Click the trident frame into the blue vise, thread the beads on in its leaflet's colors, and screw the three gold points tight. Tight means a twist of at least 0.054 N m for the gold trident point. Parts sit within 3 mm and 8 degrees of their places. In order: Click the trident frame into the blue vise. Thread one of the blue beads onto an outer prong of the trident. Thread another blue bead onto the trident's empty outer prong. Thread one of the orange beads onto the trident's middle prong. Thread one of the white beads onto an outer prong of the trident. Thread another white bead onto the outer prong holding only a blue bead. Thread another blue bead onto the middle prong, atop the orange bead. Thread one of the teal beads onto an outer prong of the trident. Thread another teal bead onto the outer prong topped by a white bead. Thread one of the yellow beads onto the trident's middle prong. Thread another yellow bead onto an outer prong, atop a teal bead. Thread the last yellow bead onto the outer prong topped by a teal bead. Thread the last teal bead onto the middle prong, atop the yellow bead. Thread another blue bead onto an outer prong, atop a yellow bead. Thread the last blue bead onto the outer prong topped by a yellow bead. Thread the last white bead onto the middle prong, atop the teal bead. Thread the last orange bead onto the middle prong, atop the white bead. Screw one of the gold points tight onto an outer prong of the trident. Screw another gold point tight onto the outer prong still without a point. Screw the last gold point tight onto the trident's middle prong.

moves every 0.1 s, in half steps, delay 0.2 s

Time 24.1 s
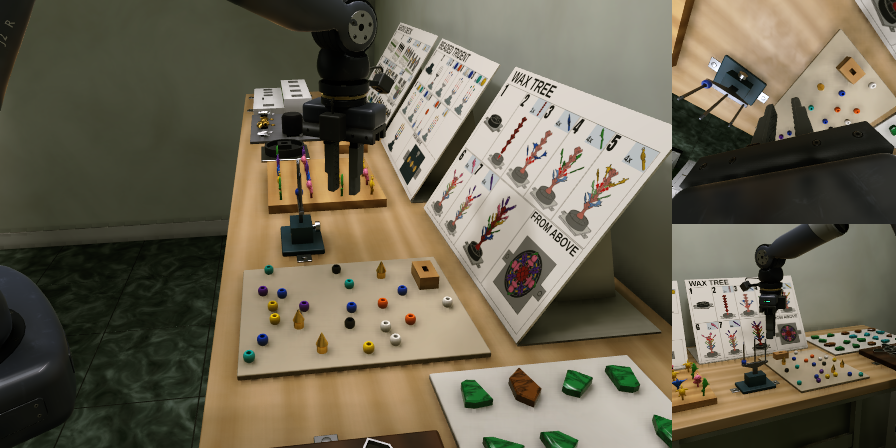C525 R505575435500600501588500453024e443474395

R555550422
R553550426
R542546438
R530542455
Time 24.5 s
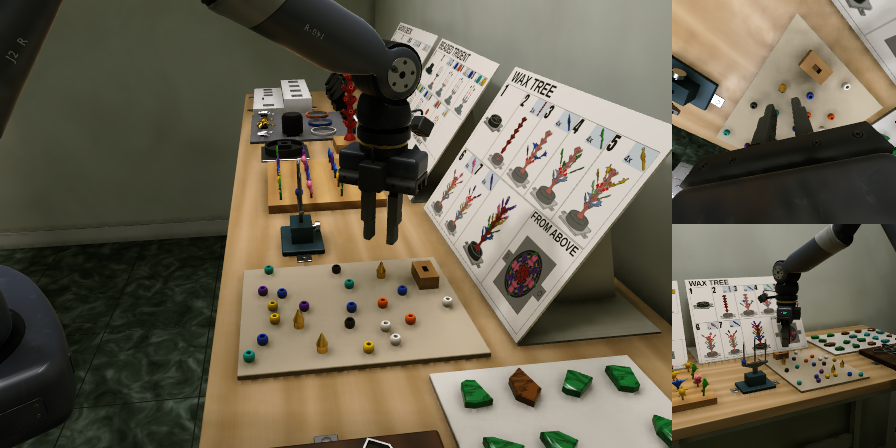C525 R518587418500600500588500453024e453479390

R515534475
R504528492
R498516498
hold
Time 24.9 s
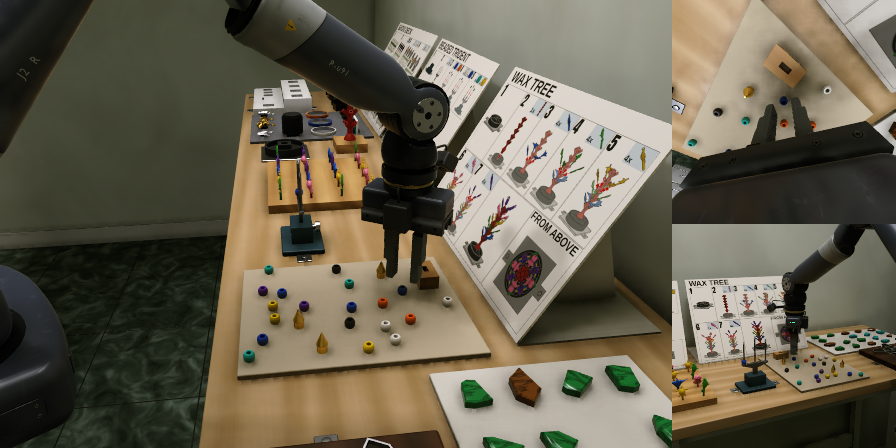C525 R524596410501600500588500453024e460485387

hold
hold
R498506500
R498516500
R498520500
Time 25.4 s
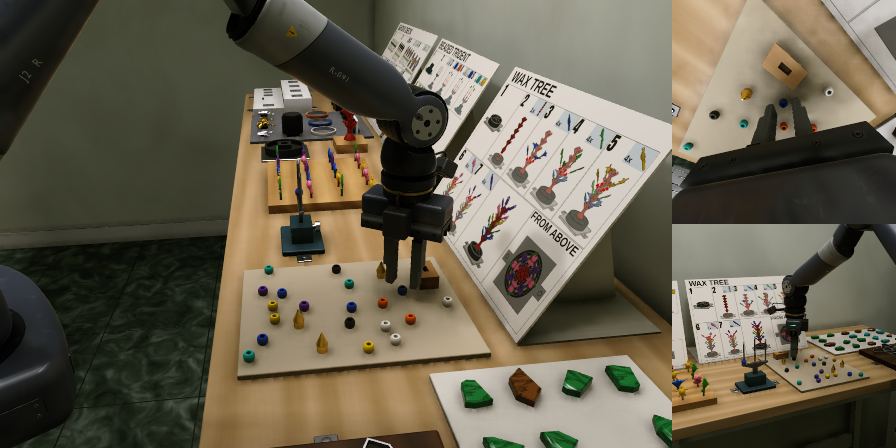C525 R524597410501600500588499453024e461486387

R498516500
R500508498
R500502498
hold
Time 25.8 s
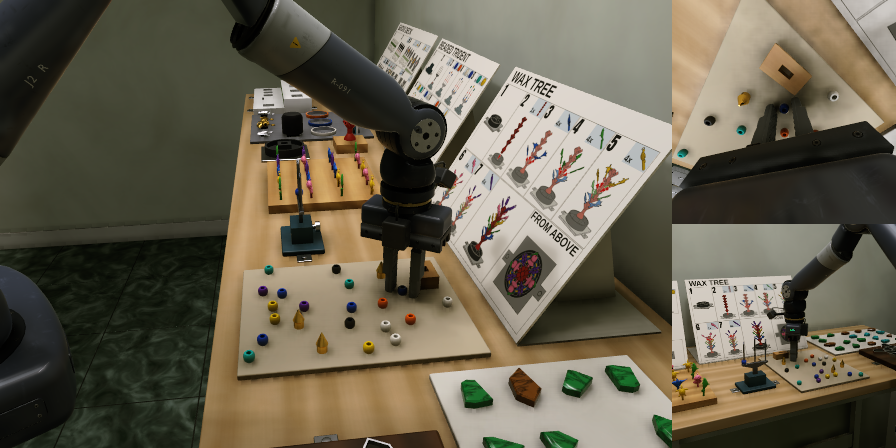C525 R523601410501600500588499453024e463488388

R498500500502500500476
hold
R498498498500500500500
hold
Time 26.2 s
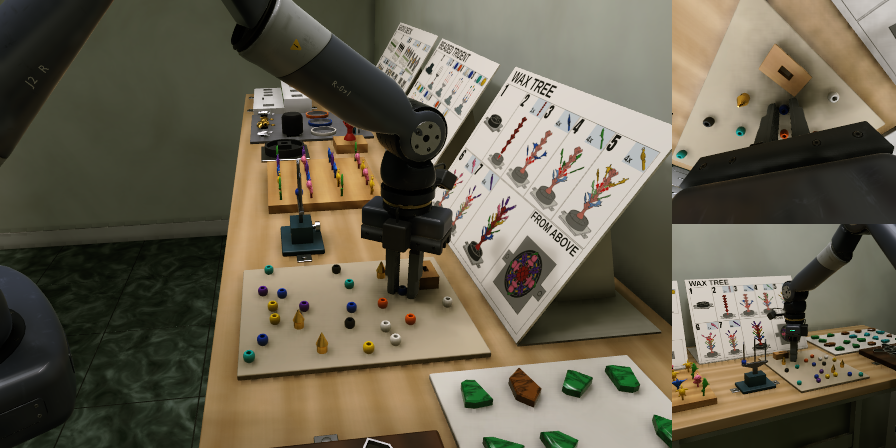C525 R524602410501600501588500453013e463488387

hold
hold
R498488500
R496474502
R483458515
